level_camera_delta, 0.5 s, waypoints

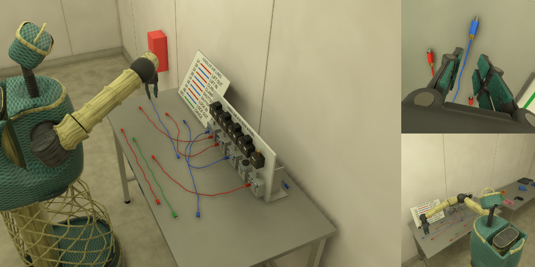R -292 1294 2055, 0 100 0, 95 0 31, 29. Base. Camera 1368, 0 61 79, 100 0 0

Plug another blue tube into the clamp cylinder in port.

R488517525501500500500 B500500500
